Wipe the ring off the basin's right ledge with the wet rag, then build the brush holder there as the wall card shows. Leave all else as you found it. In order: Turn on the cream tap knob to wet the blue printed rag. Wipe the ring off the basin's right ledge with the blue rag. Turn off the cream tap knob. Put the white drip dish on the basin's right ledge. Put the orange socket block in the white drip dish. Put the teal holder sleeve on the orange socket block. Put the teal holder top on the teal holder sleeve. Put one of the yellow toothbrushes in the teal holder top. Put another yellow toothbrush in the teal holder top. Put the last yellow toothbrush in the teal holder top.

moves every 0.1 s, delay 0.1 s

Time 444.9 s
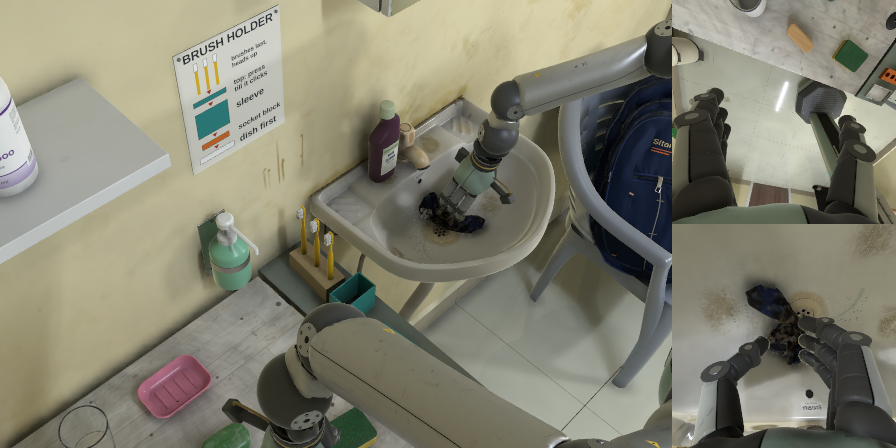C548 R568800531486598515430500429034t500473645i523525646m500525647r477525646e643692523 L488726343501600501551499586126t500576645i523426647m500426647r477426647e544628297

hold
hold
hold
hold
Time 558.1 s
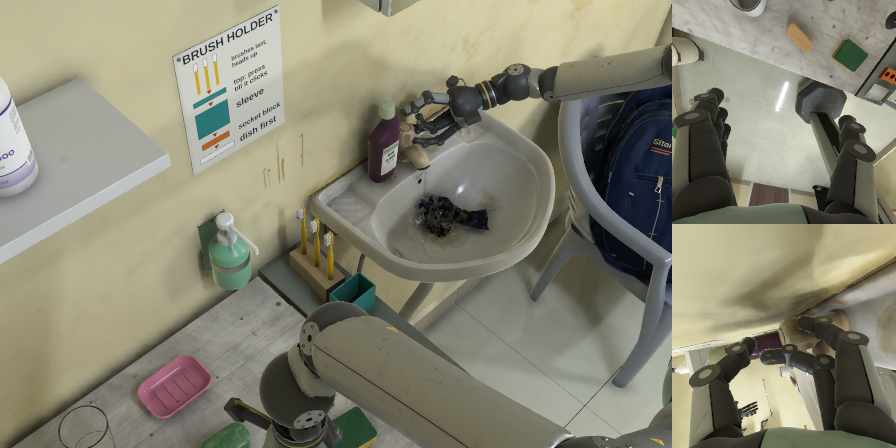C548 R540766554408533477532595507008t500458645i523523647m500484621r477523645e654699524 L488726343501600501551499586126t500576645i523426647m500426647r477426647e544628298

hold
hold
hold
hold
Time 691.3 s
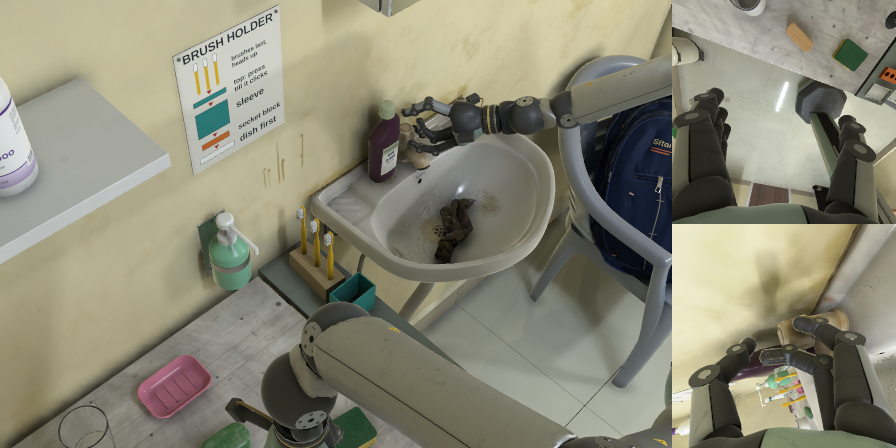C548 R540766552408534519533594493008t500458645i523519646m500484621r477520646e665696524 L489726343500600501551499586126t500576645i523426647m500426647r477426647e543628298

R485497502502507503500
R486497502502508503500
R486497503501508504500
R486497503501507504500r500505501
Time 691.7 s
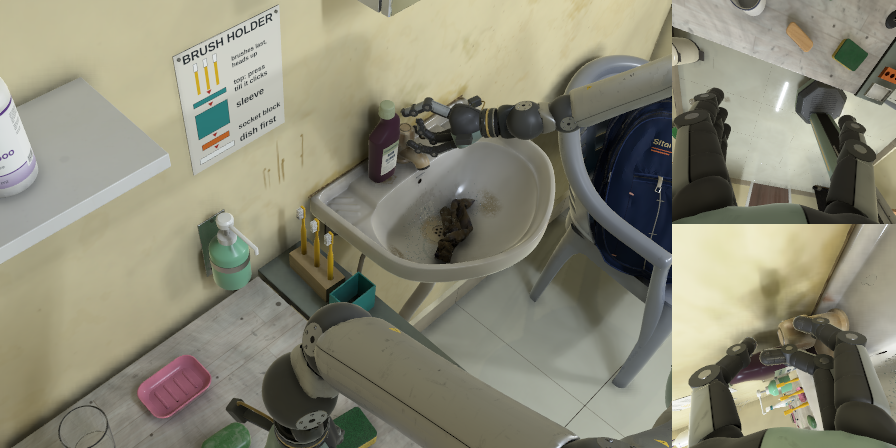C548 R540766551410534527533594490008t500458645i523519645m500484621r477520646e665696524 L489726343500600501551499586126t500576645i523426647m500426647r477426647e543628298

R486496503501507503500r500509502
R486496503501507503500r500511503
R487498503501507503500r500509503
R487499504502507503500r500505503
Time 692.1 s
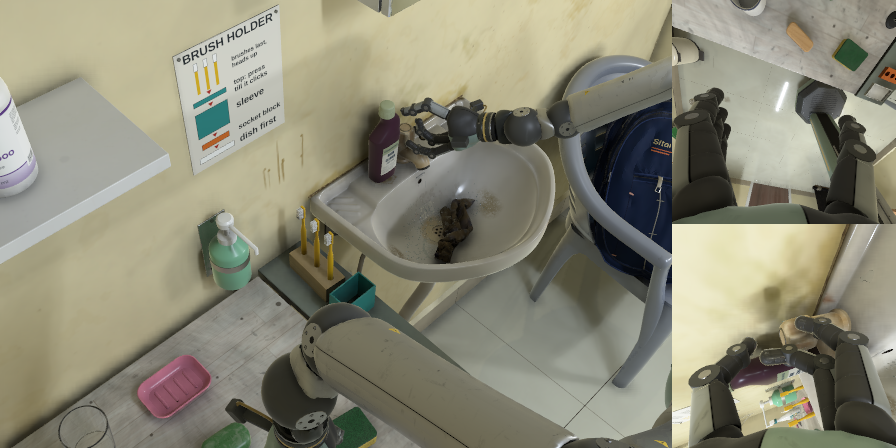C548 R539765551412534535531594487008t500458645i523522646m500484621r477523645e664697524 L489726343500600501551499586126t500576645i523426647m500426647r477426647e543628298

R487499504502507503500r500501502
R488499504501507503500
R488499504501507503500
R488499504502507503500
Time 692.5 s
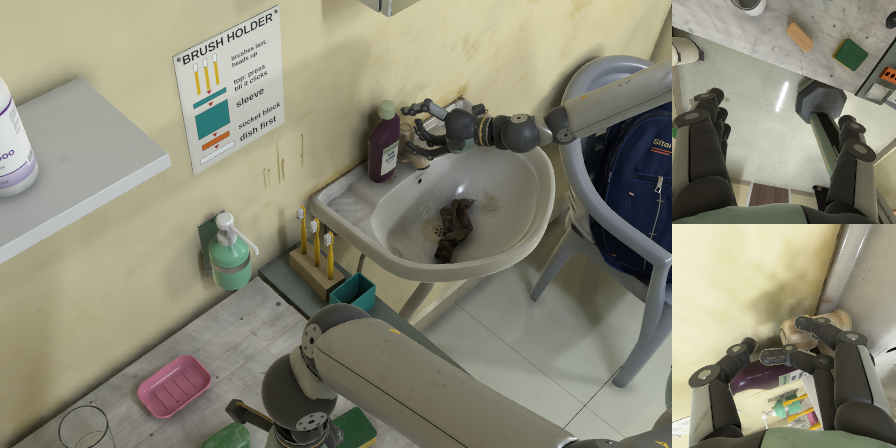C548 R539765551416533543530594485008t500458645i523521646m500484621r477524645e663698524 L489726343500600501551499586126t500576645i523426647m500426647r477426647e543628298

R488499505502507503500
R488498505502506503500
R488498505502507503500
R488499505502507503500
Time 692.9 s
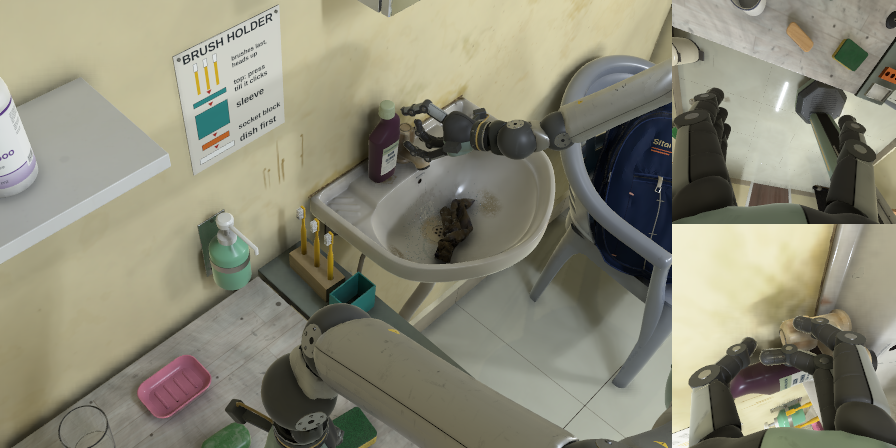C548 R539765551420533549528594482008t500458645i523519646m500484621r477525644e661699524 L489726343500600501551499586126t500576645i523426647m500426647r477426647e543628298

R488499505502507503500e483504499
R489498506502507503500
R489498506502508503500
R489498506501508502500
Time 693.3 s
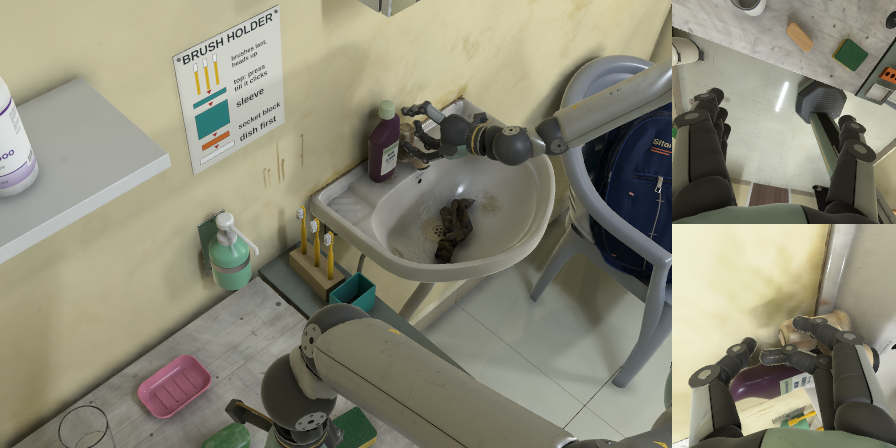C548 R539766551424533556527594480008t500458645i523518646m500484621r477525643e658700524 L489726343500600501551499586126t500576645i523426647m500426647r477426647e544628298

hold
hold
R490498507502502503500
hold
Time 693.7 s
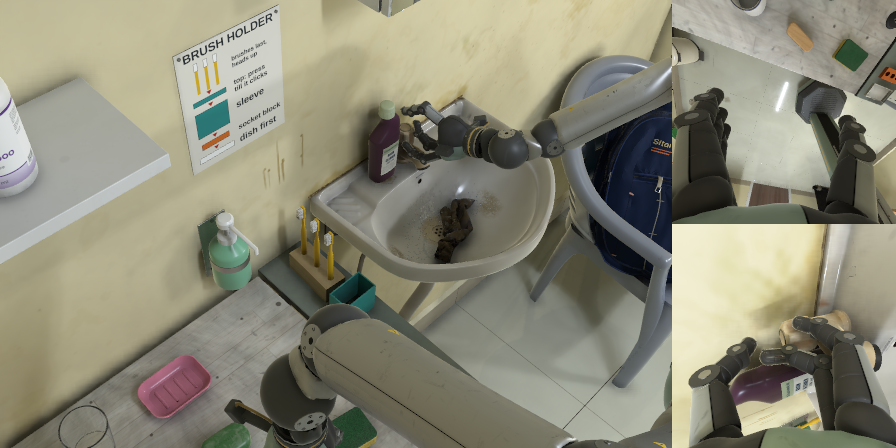C548 R539765551427534560526594478008t500458645i523518646m500484621r477525643e657700524 L489726343500600501551499586126t500576645i523426647m500426647r477426647e544628298

hold
hold
hold
hold
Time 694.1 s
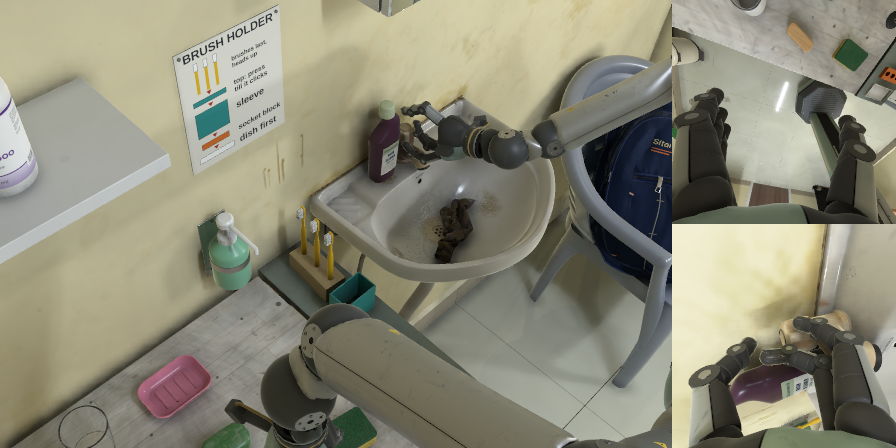C548 R539765551427533560526594479008t500458645i523519646m500484621r477525643e657700524 L489726343500600501551499586126t500576645i523426647m500426647r477426647e544628298

hold
hold
hold
hold
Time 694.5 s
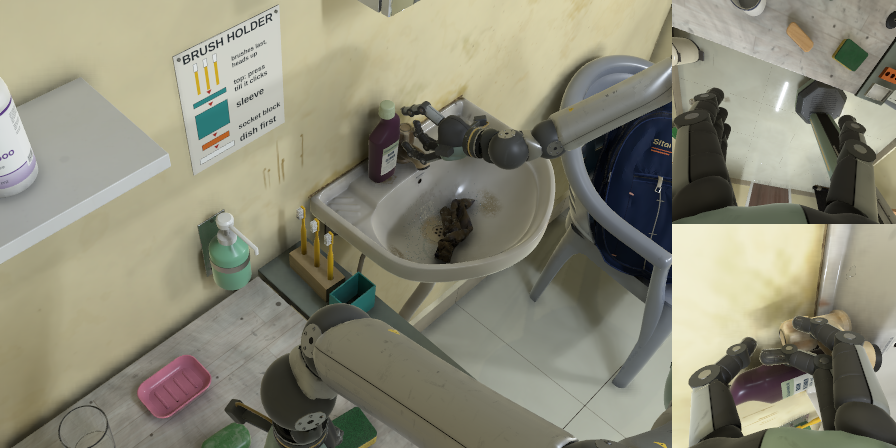C548 R539765551427533560526594479008t500458645i523519646m500484621r477525643e657700524 L489726343500600501551499586126t500576645i523426647m500426647r477426647e544628298

hold
hold
hold
hold
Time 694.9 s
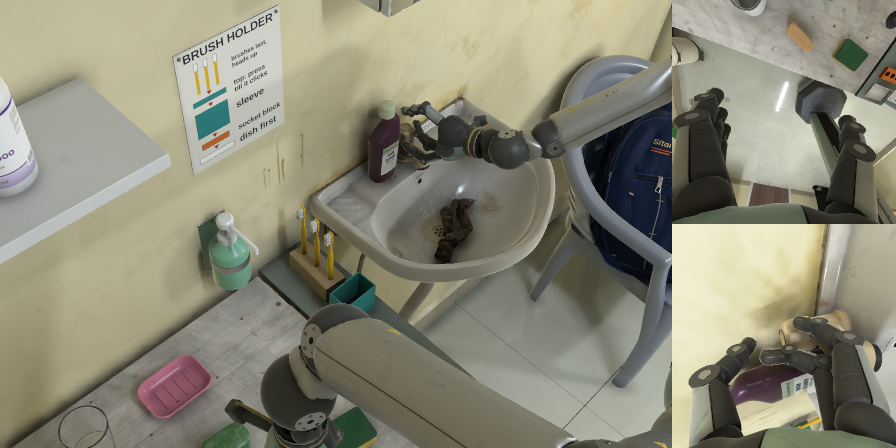C548 R539765551427533560526594479008t500458645i523519646m500484621r477525643e657700524 L489726343500600501551499586126t500576645i523426647m500426647r477426647e544628298

hold
hold
hold
hold
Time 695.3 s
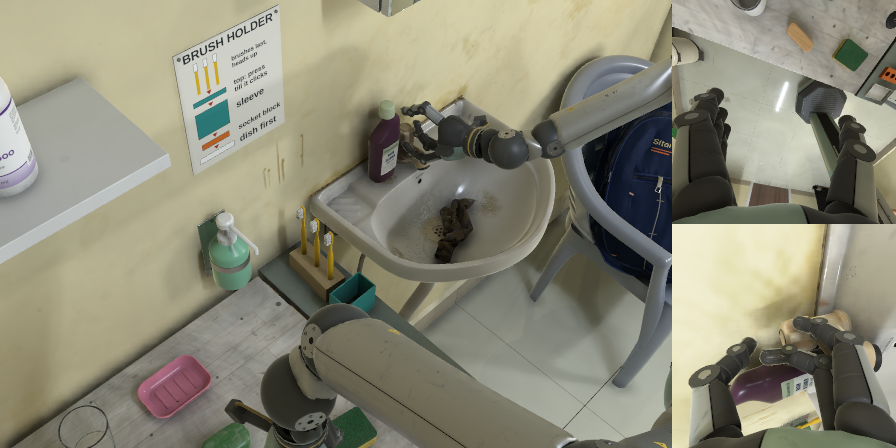C548 R539765551427533560526594479008t500458645i523519646m500484621r477525643e657700524 L489726343500600501551499586126t500576645i523426647m500426647r477426647e544628298

hold
hold
hold
R493498504
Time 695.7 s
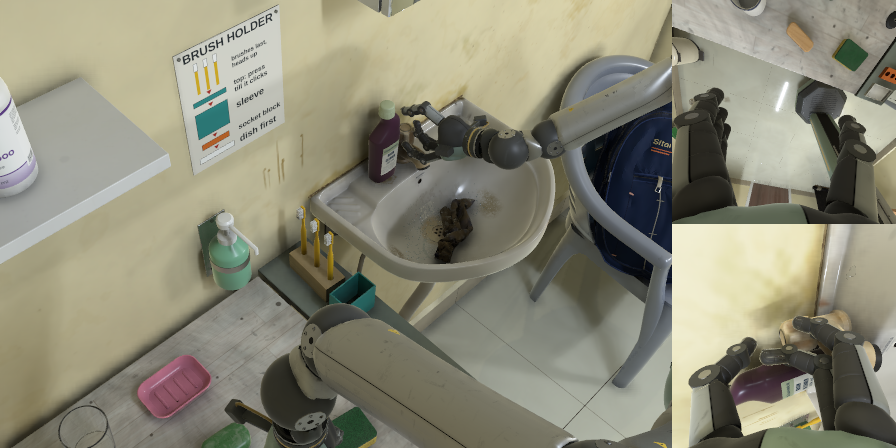C548 R539765551427533560526594479008t500458645i523519646m500484621r477525643e657700524 L489726343500600501551499586126t500576645i523426647m500426647r477426647e544628298

R497498501
R500499498
R504499495r500494502
R508499491r500494502
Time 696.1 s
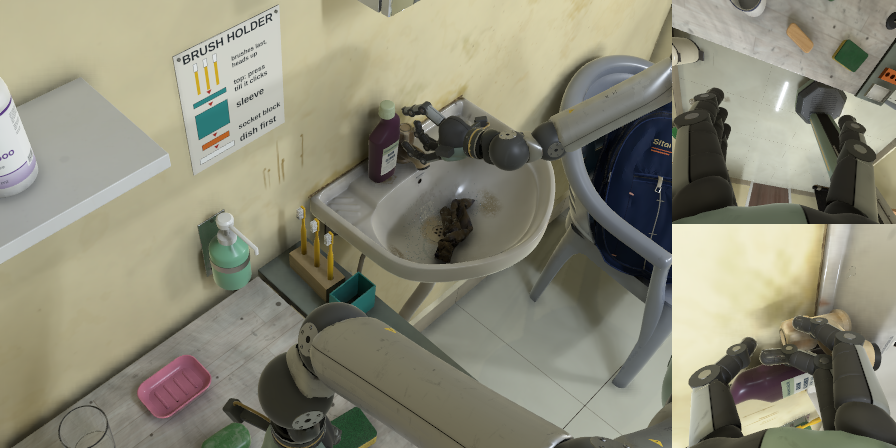C548 R539765550427532561525595479008t500458645i523519646m500484621r477525645e657701524 L488726343501600501551499586126t500576645i523426647m500426647r477426647e544628298

R513499487r500494502
R518497486r500499500
R518496487r500502500
R511497493r500503499
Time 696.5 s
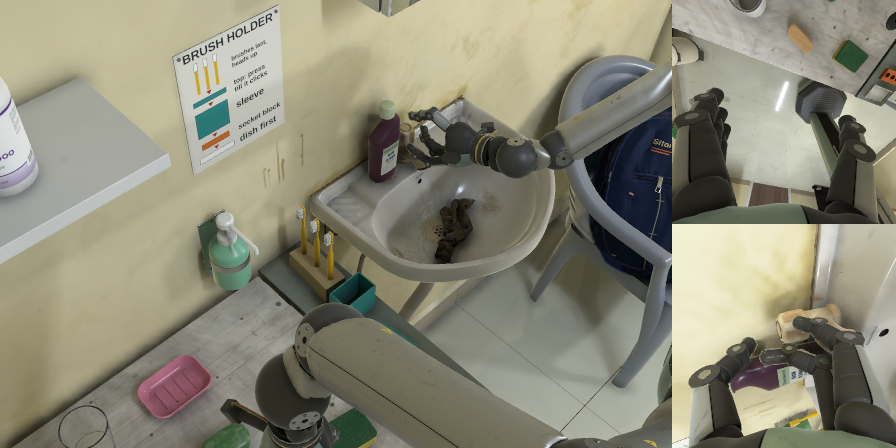C548 R543765546428531561524595480008t500458645i523518646m500484621r477520648e660701524 L488726343501600501551499586126t500576645i523426647m500426647r477426647e544628297

hold
R500500500
hold
hold
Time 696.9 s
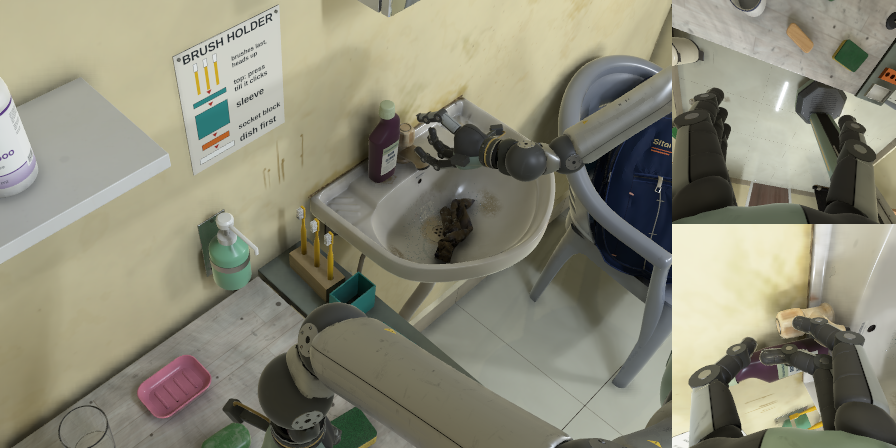C548 R546764544428531562523595480008t500458645i523518646m500484621r477522647e662701524 L488726343501600501551499586126t500576645i523426647m500426647r477426647e544628298

hold
hold
hold
hold
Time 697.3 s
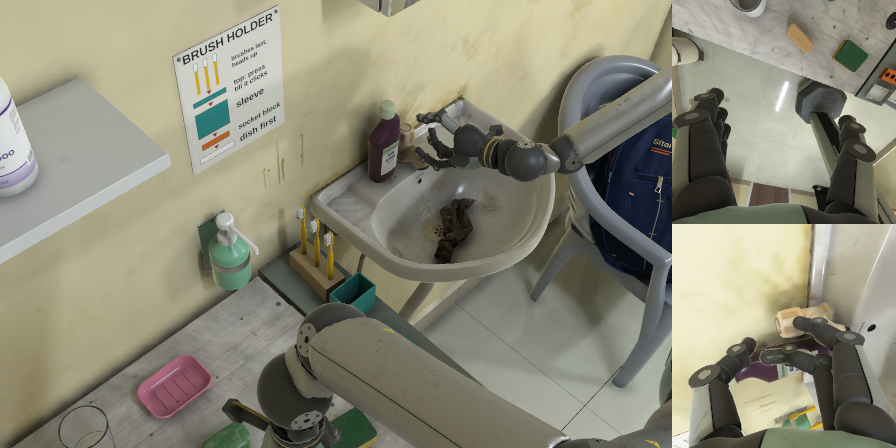C548 R546764544428531562523595480008t500458645i523518646m500484621r477522647e662701524 L488726343501600501551499586126t500576645i523426647m500426647r477426647e544628297

hold
hold
hold
hold
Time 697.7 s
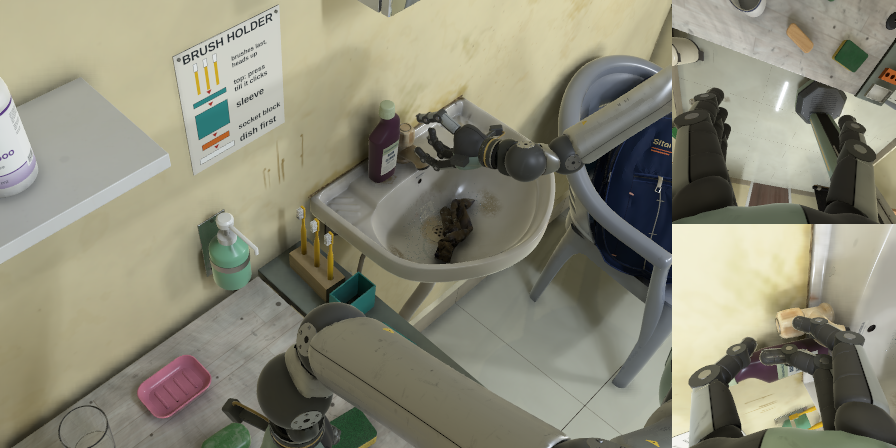C548 R546765544428531562523595480008t500458645i523518646m500484621r477522647e662701524 L488726343501600501551499586126t500576645i523426647m500426647r477426647e544628298

hold
hold
hold
hold
